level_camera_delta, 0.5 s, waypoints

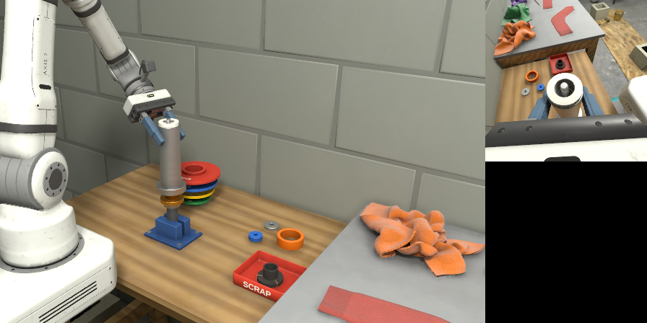R -162 375 1044, 56 62 -55, -70 0 -72, 49. Camera 643, 1 38 92, 100 -2 0

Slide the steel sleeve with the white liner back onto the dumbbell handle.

R499514501500500499490
